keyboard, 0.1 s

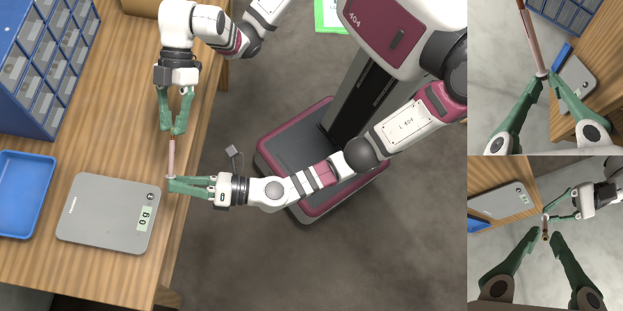R -102 749 366, -7 64 -76, 77 -45 -45, 20. L -100 830 268, -99 0 10, 7 77 64, 11. Camera 1722, 3 93 37, 100 -3 0

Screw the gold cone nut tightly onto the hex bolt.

R> d1 r1 s1 i1 q8 j9 L> x11
